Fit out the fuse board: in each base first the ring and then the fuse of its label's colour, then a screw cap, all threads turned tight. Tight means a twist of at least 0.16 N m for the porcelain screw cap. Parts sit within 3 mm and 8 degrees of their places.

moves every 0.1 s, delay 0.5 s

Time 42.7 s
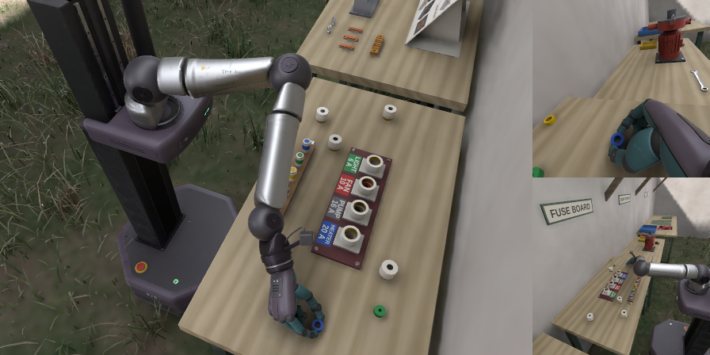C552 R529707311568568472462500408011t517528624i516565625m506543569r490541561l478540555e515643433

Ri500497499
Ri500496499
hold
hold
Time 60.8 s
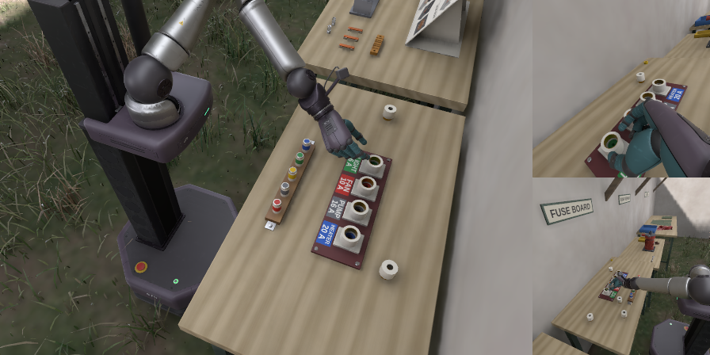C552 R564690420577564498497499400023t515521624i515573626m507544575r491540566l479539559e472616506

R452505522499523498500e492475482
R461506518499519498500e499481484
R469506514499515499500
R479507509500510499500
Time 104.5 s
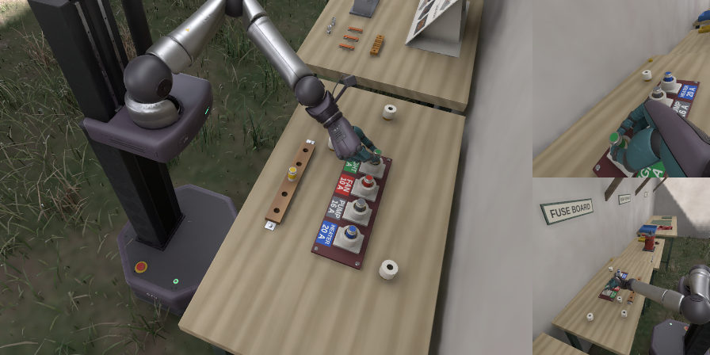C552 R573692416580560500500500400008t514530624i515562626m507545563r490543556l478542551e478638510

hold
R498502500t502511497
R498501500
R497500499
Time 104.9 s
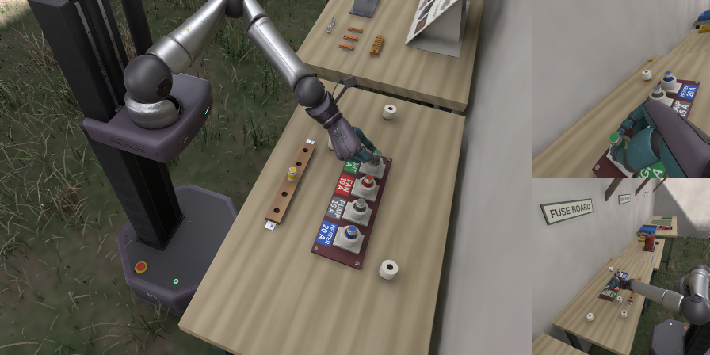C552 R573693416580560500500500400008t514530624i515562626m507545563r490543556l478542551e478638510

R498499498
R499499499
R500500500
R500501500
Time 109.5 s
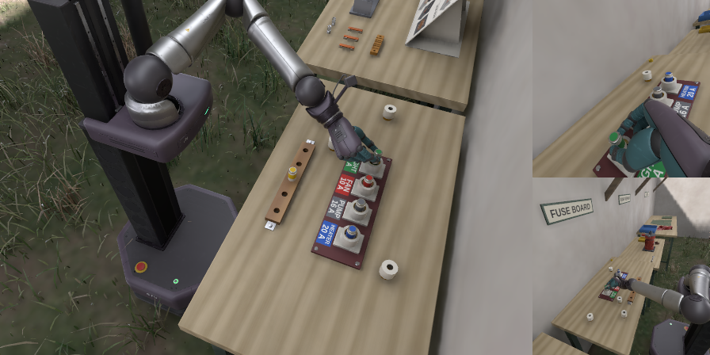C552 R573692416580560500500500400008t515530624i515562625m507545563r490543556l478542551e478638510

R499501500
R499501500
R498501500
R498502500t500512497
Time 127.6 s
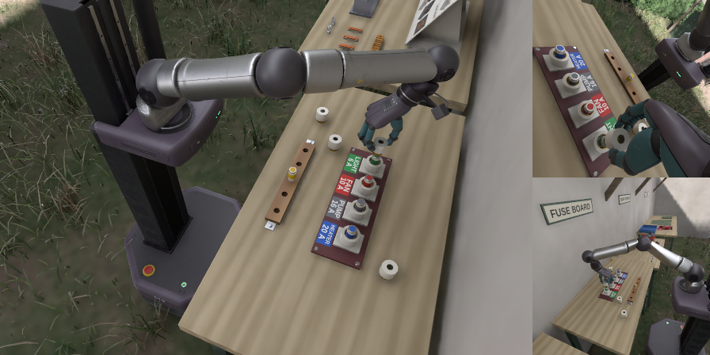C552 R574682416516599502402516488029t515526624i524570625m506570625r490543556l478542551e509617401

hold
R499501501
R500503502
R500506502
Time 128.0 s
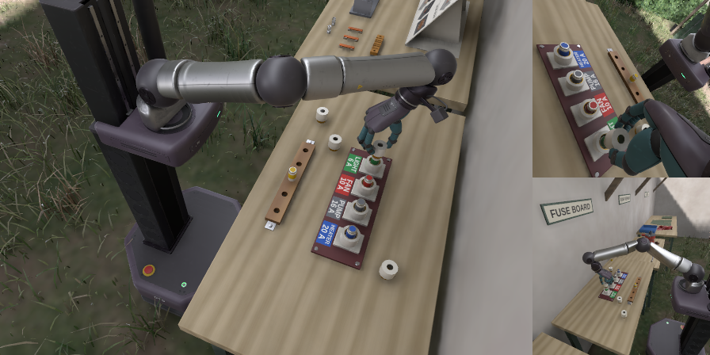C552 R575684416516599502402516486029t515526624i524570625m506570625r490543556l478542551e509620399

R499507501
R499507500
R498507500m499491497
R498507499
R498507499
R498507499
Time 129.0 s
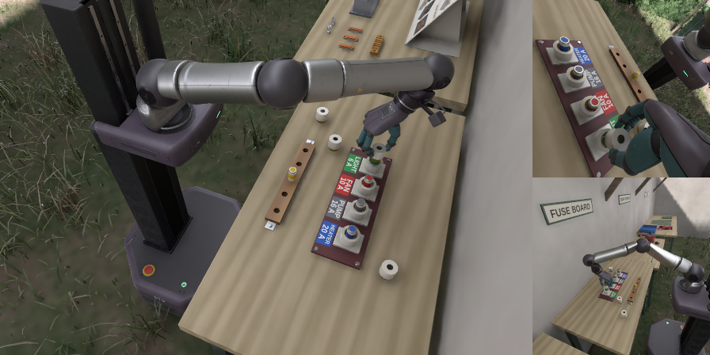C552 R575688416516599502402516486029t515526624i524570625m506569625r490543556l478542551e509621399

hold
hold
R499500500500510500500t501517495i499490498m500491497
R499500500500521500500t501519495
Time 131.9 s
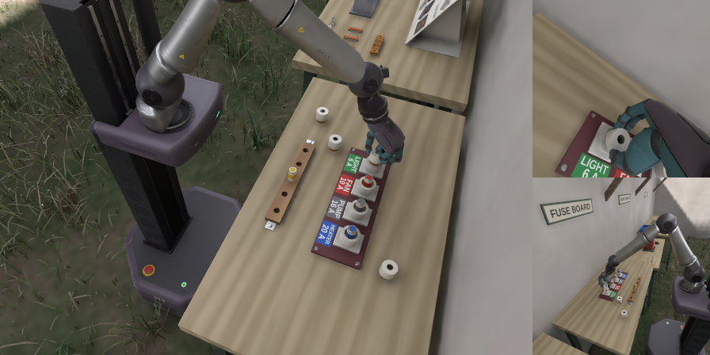C552 R575691416484598509588518456029t514525624i525569625m506569624r490543556l478542551e487582429

R498500502500579501500
R498500502500579501500e535542491
R498500502501579501500
R498500502501579501500
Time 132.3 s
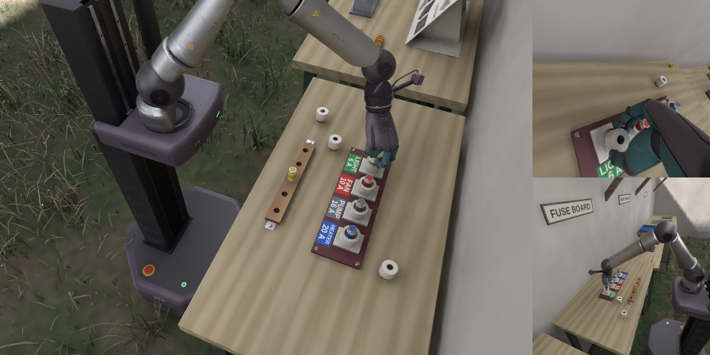C552 R575691416498598518517518403029t514525624i524568625m506568624r490543556l478542551e495587446

R499500502501579501500
R499500502501570501500e518528482
R498500501501554501500e517528502
R498501501501539501500e516534523
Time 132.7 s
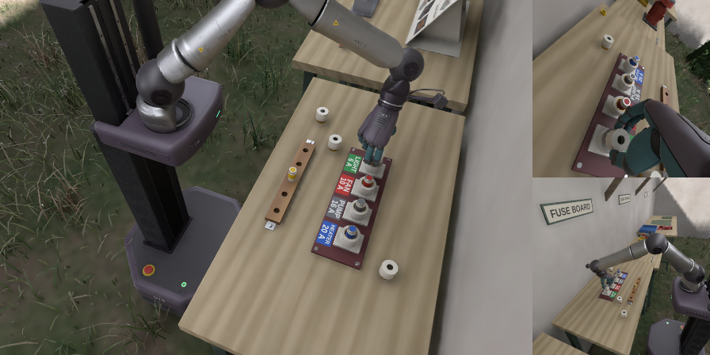C552 R575691416512598513438517424029t514525624i524568625m505569624r490543556l478542551e505599450

R499500501501525501500t506520494i498490498e514537532
R499499501501515500500
R499499501
R499499501
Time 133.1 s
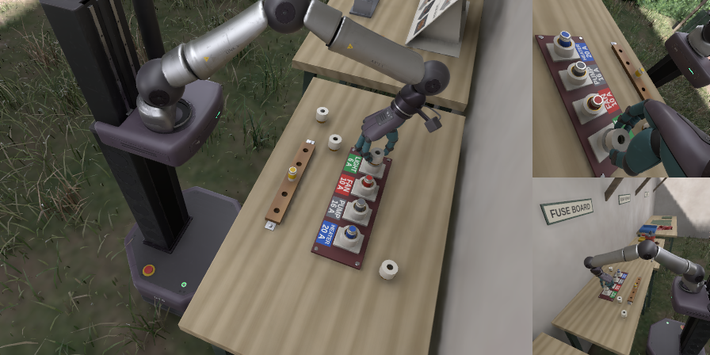C552 R575692416518598500402518495029t514526624i524569625m505569624r490543556l478542551e512609443

hold
R499500500500499500500
hold
hold
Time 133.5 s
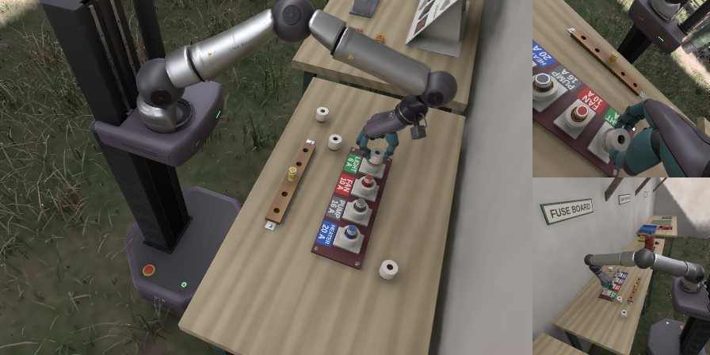C552 R575692416516599495406517530029t515526624i524569625m505569624r490543556l478542551e516618450

R498500500500495500500t502511498i499493499m500494499
R498500500500490501500t500501500i500499500m500499500
R498500500500479500500t500498500i500502500m500502500
R499500500500466500500t500496500i500504500m500504500
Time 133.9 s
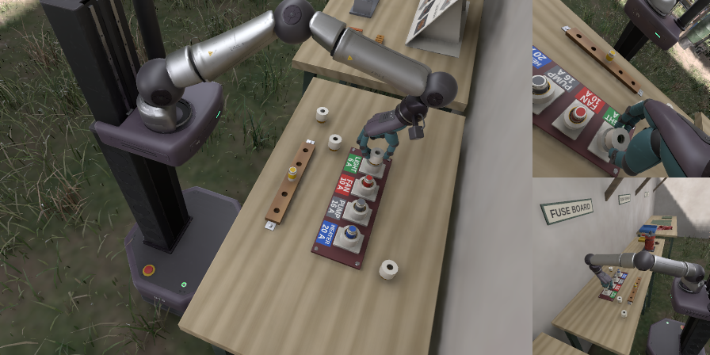C552 R575692416516599494407517533029t516526624i524570626m505570625r490543556l478542551e516619451

R499500500500449500500t500494500i500505500m500506500r500499502l500499501e493497526
R499500500500436500500t500494500m501506500r500498504l500498504
R499499500500427500500m501502500r501497505l500499503
R499498499500423500500r500499506l501499505
R499498499499422501500r500500504
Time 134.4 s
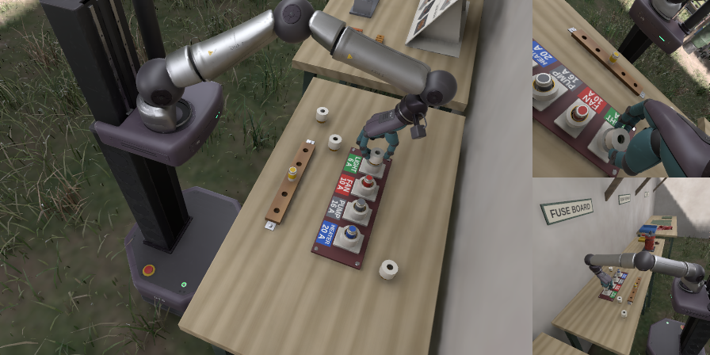C552 R575691416517599495405517526032t515524624i524571626m505571625r490543556l478542551e516619452

R500499499499421501500r500501503l501499504
R500499500499421501500r500500502l500500502
R500500500500421500500l500500502
R500500501500421500500r500499501
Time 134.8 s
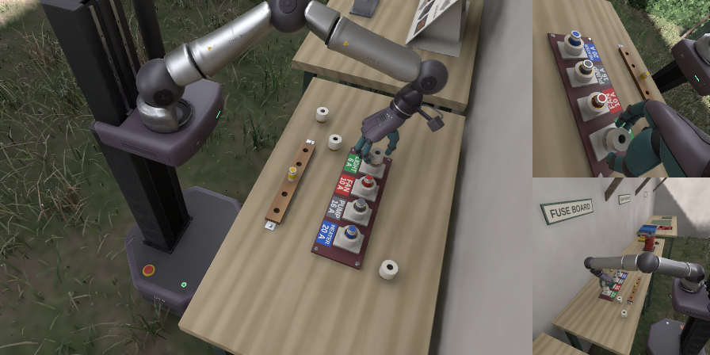C552 R575692416517598506407518468044t515518624i524576626m506577625r490541560l478540554e513616461

R500500501500421500500r500499501
R501500502499421500500
R501499502500422499500
R500499502500423499500
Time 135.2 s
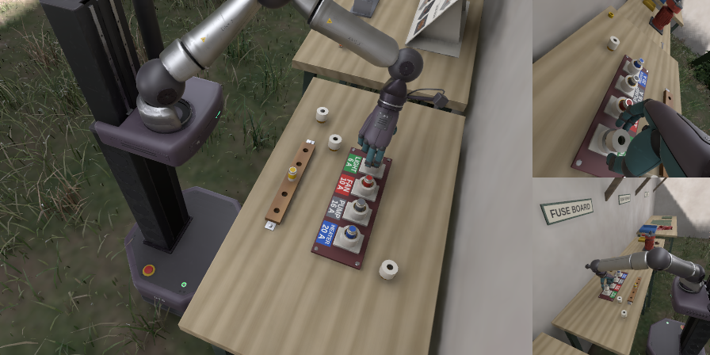C552 R575692416507598517461518410044t515518624i524576626m506576625r490541564l479539558e503606468

R500498502500424499500
R500497502500425499500
R501496502500425498500
R501495502501425498500e490509410
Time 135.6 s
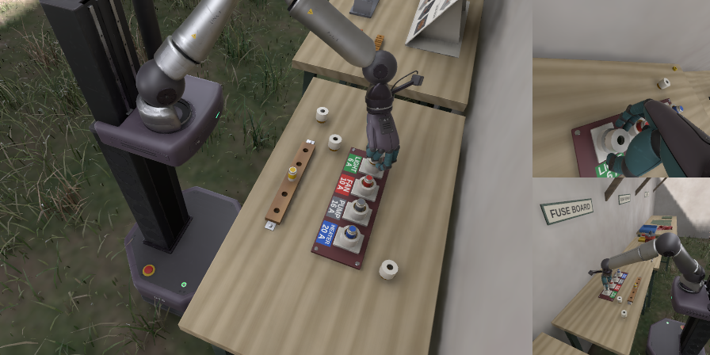C552 R575692416491598517541520411044t515518624i524576626m506576625r490540566l478539560e495592462

R501495502502424499500e496519418
R500496502502423499500e503528428
R499497501502422499500e510535440
R498497501502421499500
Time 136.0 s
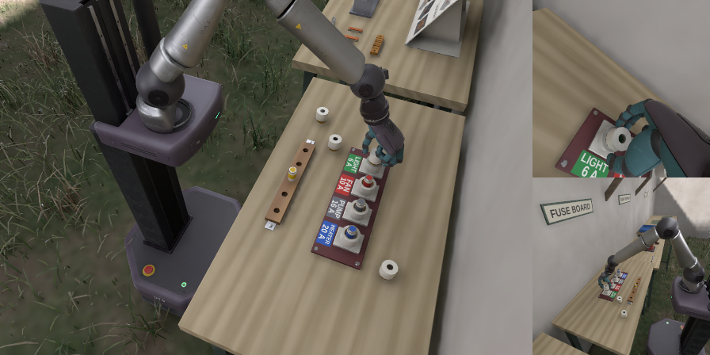C552 R574693416480598506593521469044t515518624i524576626m506576625r490540566l478539560e490583437

R497498500502421500500
R497498500501422500500
R496499499501422501500
R496499499500422501500
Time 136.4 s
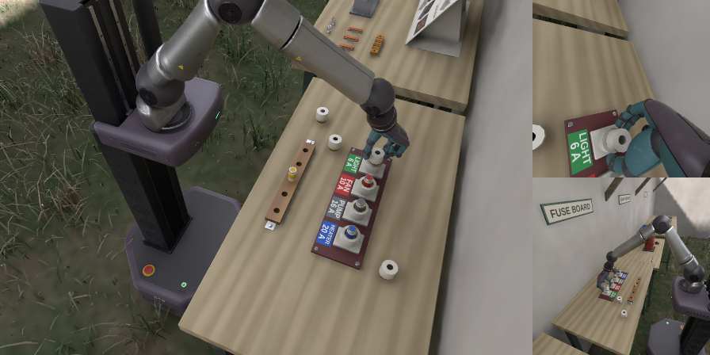C552 R575692416482598489586521546044t515518624i524576626m506576625r490540566l478539560e488586412

R496500499500422501500
R497500499500422500500
R497500498500423500500
R498499498500423500500
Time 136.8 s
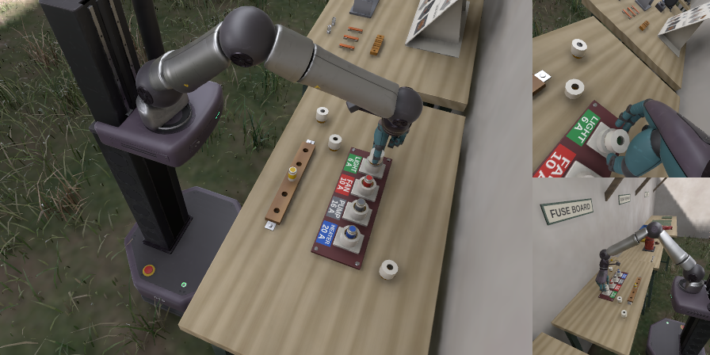C552 R575692417494598481533520592044t515518624i524576626m506576625r490540566l478539560e494598399

R498499498499424501500
R498499499499435501500e509504513
R498500500499450501500e504513493
R498500500500465501500e501527474
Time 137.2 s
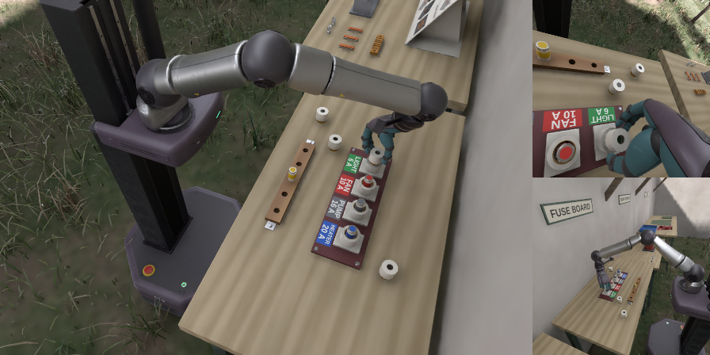C552 R575692416512598483445521581044t515518624i524576626m506576625r490540566l478539560e503609400

R499499499500479500500e500528472
R499498498500489499500
hold
hold
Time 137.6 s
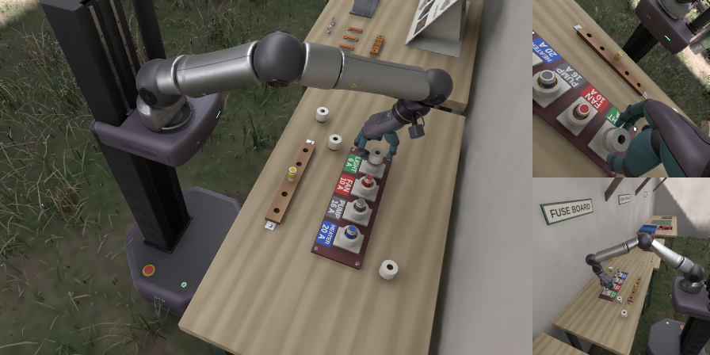C552 R575692416520598495405521524044t515518624i524576626m506576625r490540566l478539560e508612406

hold
hold
R499499500500504500500t500506500i500494499m500494500
R499499500500509500500t500510500m500490500
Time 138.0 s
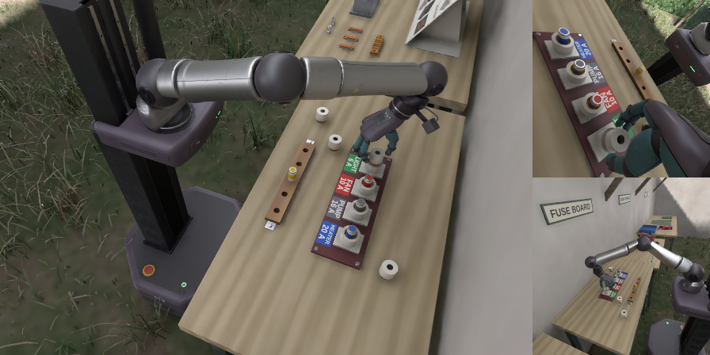C552 R575692416520598503403520486044t515518624i524576626m506576625r490540566l478539560e508619399

R499499501500520500500t499506500i500494500m500495500
R499500501500533500500t499499500i500496500
R499500501500550500500t501503499i500499500m500497499
R500500501500563500500t502512498i499496499m500493498r500501498l501500498e493505485
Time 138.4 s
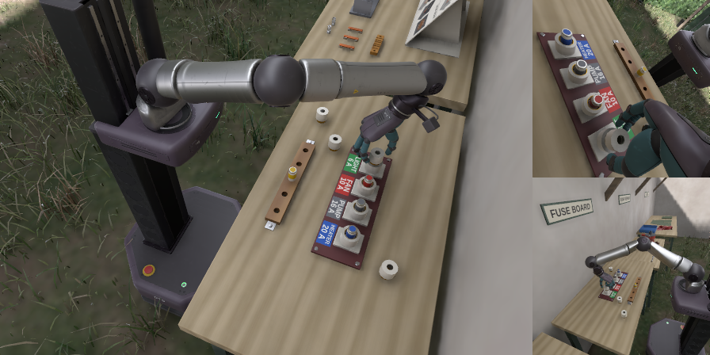C552 R574692416520598503403521485043t515518624i524576626m506576625r490540566l478539560e508619398

R501499501500572500500t503516497i499495499m500492498r500500497
R501499502500576500500i499494499r500500497l501500497
R501499501501578500500t502516496i499493498m500491497r500500497
R501499501501578499500t502517495i499492498m500489496r500500497l500500498
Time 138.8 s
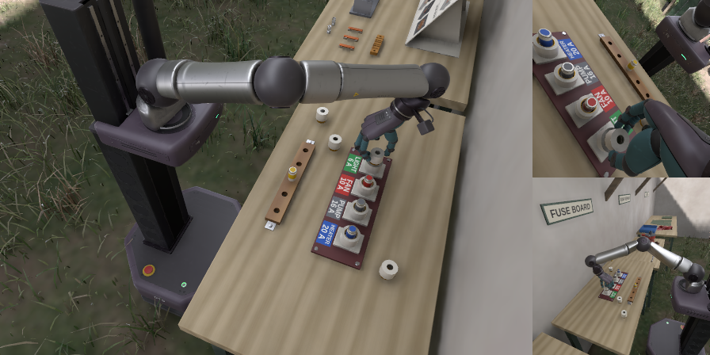C552 R574692416520598498402521506033t514522624i524570626m506570625r490540566l478539560e508619398

R501499501501578499500t502519495i498491498r500500497l500500498e465473479
R501499500500578499500i498492498r500500497l500500498
R501499500500578500500l500501498
R501499499500578500500t502512497i499495499m499493498r500501497l500501498
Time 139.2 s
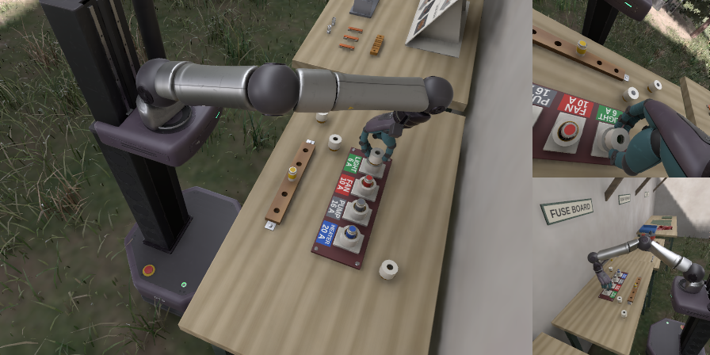C552 R575692416514598484433521571030t515525624i524570625m506570625r490540563l479539557e505620393

R501499499501578499500t502515496m499492497l500501498
R500499499500578499500t502517495i499493498m500491497l500501498
R500499498500578499500t503519495i499492498m500490497r500501499
R500500498500578499500l500501499
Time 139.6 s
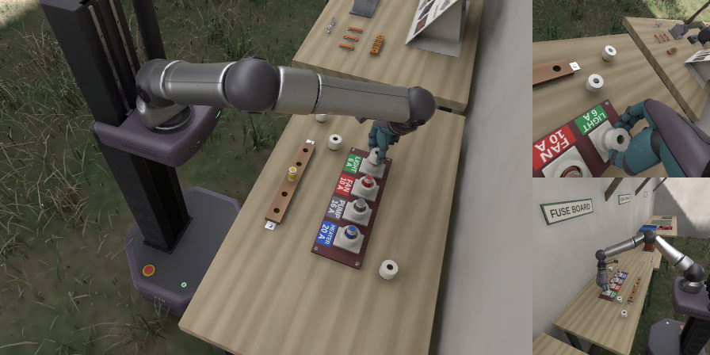C552 R575692416498598479508521597030t515525624i524569625m507570625r490540559l479539554e495612386

R499500498500578499500r499502499
R499499498500578499500
R498499498499578500500
R498498499499578500500e517497586
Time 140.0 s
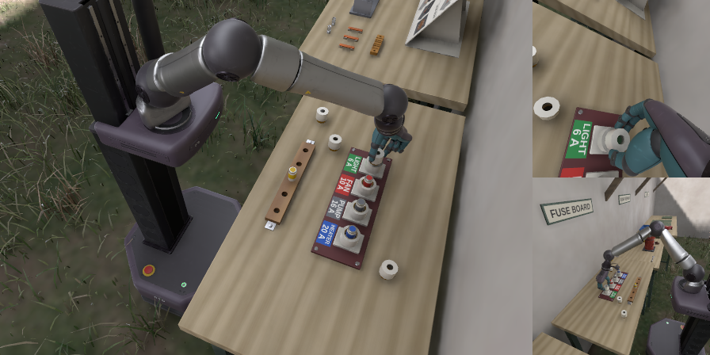C552 R575692416483598487577522560030t515525624i524569625m506569625r490541557l478541552e487597391

R498498499499578500500
R498498499498578500500
R497498499498579500500
R497498500498579501500
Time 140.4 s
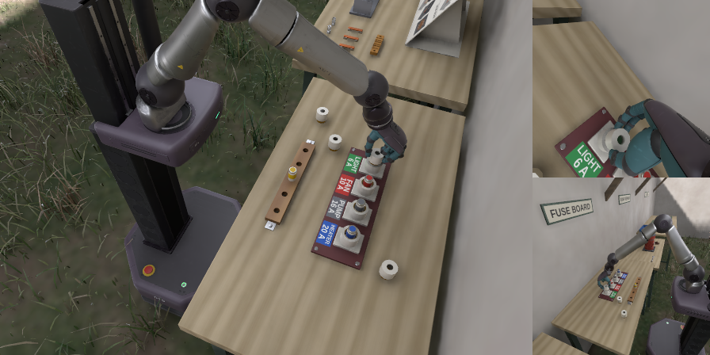C552 R575693416479598505596521483030t515525624i524569625m506569625r490543556l478542551e487584414

R497498501499578501500
R497499501499578501500
R497499502500578501500
R497499502500578501500
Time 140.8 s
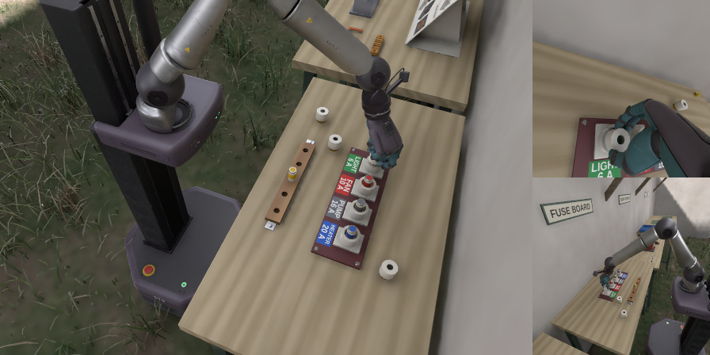C552 R575692416489598519552522417030t515525624i524569625m506569625r490543556l478542551e491584439

R498499502500578501500
R498499503500578501500
R498499503501577501500
R499499503501575500500
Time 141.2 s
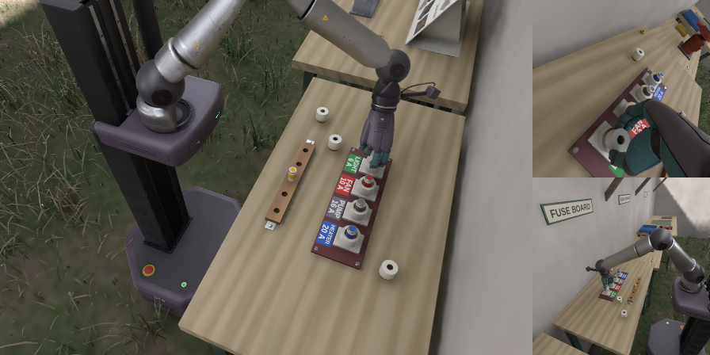C552 R574693416507598520472521406030t515525624i524569625m506569625r490543556l478542551e499593450

R499499502501562500500e513519485
R498500501501547501500e513525506
R499499501501532501500e513531523
hold
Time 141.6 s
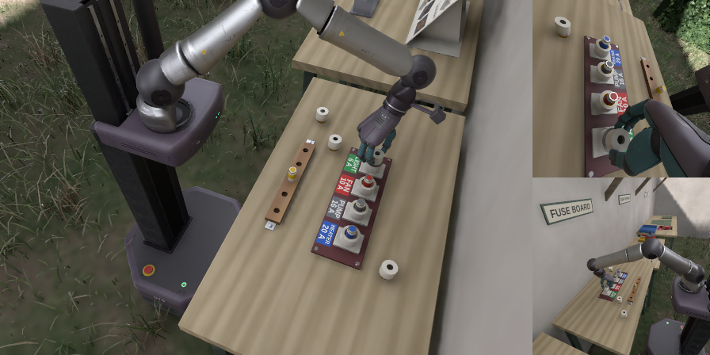C552 R575693416519598508412521458030t514525624i524569625m506570625r490543556l478542551e508604450

R499498501
Re502508507
R499498500500501499500t504514496i499494499m500491497
Rt504512497i499495499m500492497
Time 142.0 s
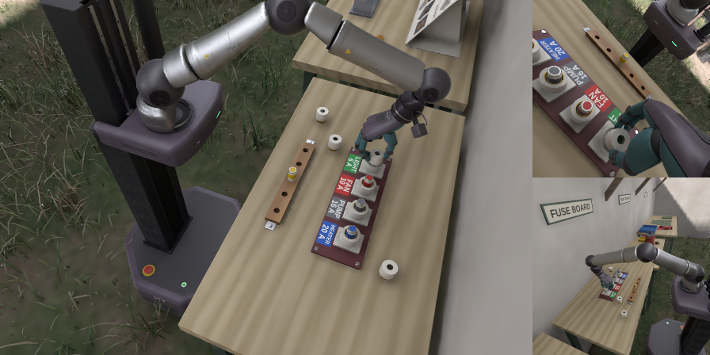C552 R574693416520598495404521521030t514525624i524569625m506570625r490543556l478542551e513610446

hold
Rt502512497
R498499500500499500500t501508498i499496499m500495498
R498499500500495500500t500502500i500499500m500499500
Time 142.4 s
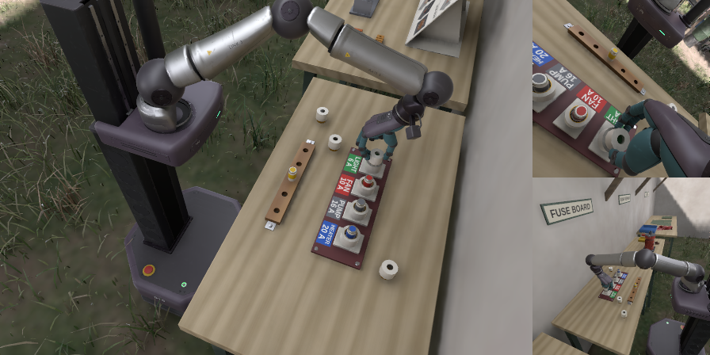C552 R575693416519598493407520532030t515525624i524569625m506570625r490543556l478542551e515616452

R498499499500488500500t500498500i500501500m500502500
R498499499500476500500t500497500i500504500m500504500
R499499498500461500500t500495500i500506500m500506500r500500501l500500501
R499499498500444500500t499495500i500504500r500500503l501498503
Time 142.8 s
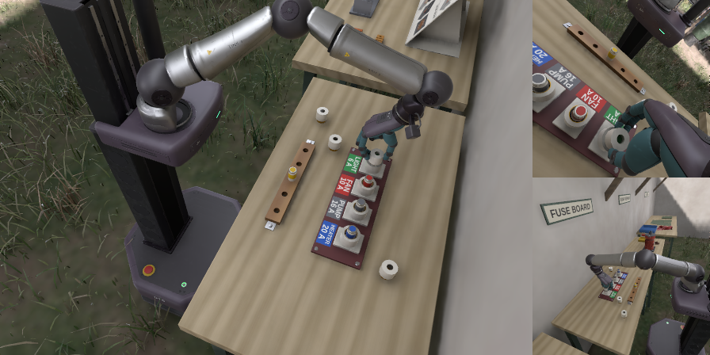C552 R575693416519598493408521532030t516525624i524570625m506570625r490543556l478542551e515617452

R499499498500431500500r500499503l501497504
R500498498500422500500r500498506l500499504e480480533
R500498498500418500500r500499504l500499503
R500498498499417500500r500500504
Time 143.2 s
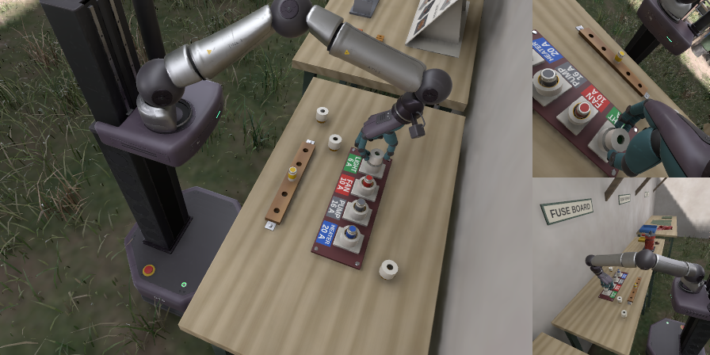C552 R575693416520598496404521518036t516522624i524573625m506573625r490543556l478542551e515616453

R500499498499417500500r500500502l501500502
R500499499499417500500m500499500r500500502l501500502
R501499500499417500500r500500502
R501499501499417500500l500500502
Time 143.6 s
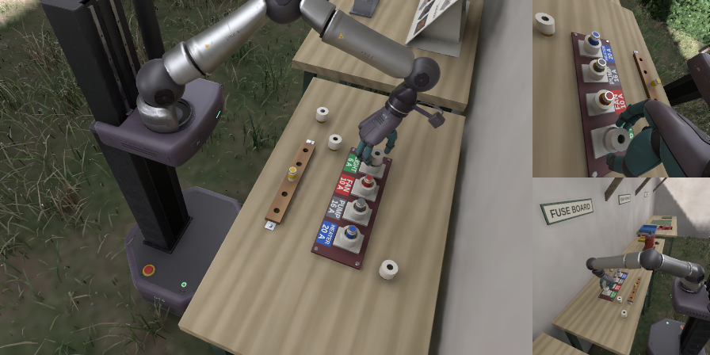C552 R575693416519598509411521460044t516518624i524576625m506576626r490541560l478539555e511612460

R501499501499417499500r500499501
R501499501499418499500r500499501
R501499501500419499500
R501498502500421499500
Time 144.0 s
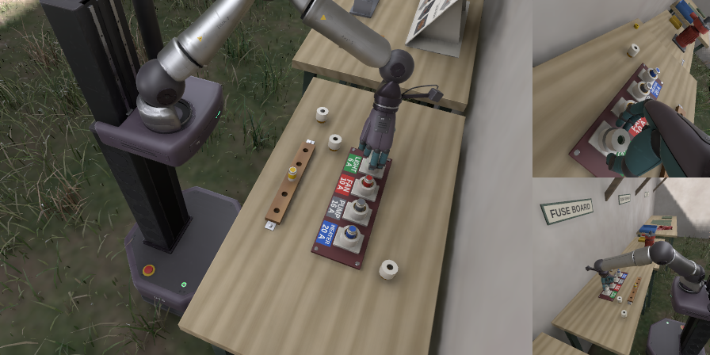C552 R575693416503598522485522404044t516518624i524576625m506576626r490541564l479539558e501602466

R500497502500423498500
R500496502501423498500
R500496501501423498500
R500496501501421498500
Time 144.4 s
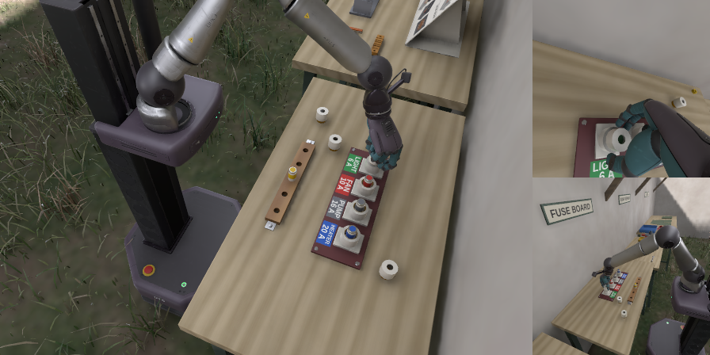C552 R574693416485597516565522428043t516518624i524576625m506575626r490540566l478539560e494589454

R500496501502419498500
R498496501502418499500
R497497500502417499500
R497498499502417500500
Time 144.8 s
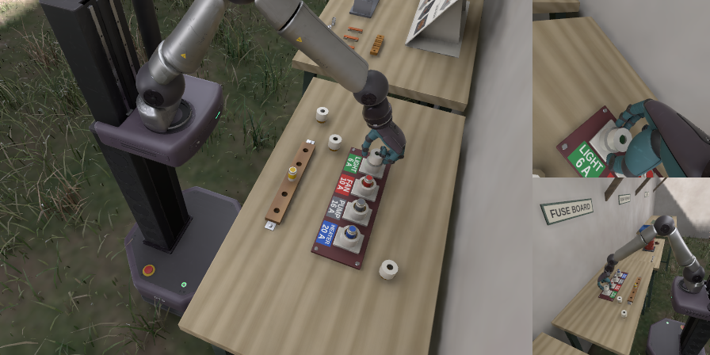C552 R574693417477597499597523500043t516518624i524576625m506575626r490540566l478539560e490583428

R497498499502417500500
R496499499501417501500
R496499499501417501500
R496500499501417501500
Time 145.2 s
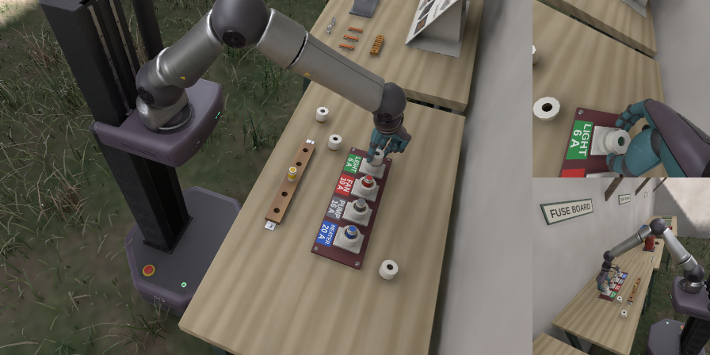C552 R575693417486597482563523574043t516518624i524576625m506575626r490540566l478539560e490591405

R496499498500418501500
R497499498500418501500
R497499498500419501500
R498499498500431501500
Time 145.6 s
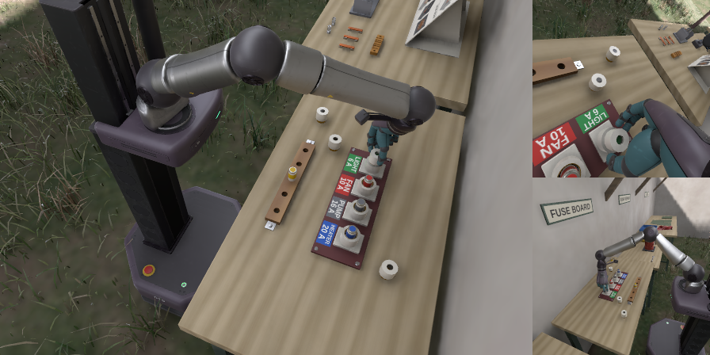C552 R575692416505598479482522596043t516518624i524576625m506575626r490540566l478539560e497604397

R498500499499447501500e506507503
R498499499499463501500e503520484
R498499499499477501500e501524478
R499499498500488500500
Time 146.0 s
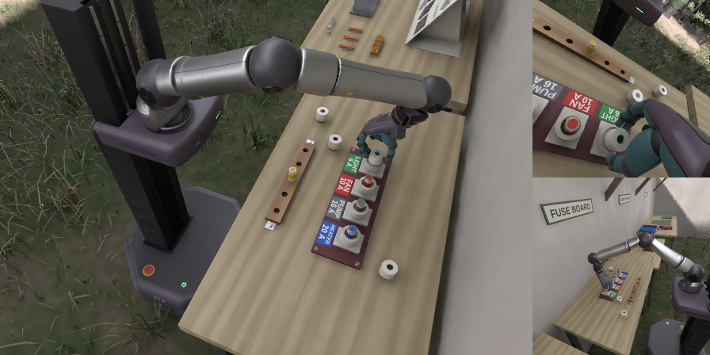C552 R575692416520598490414522547043t516518624i524576625m506575626r490540566l478539560e505612401

hold
hold
hold
hold
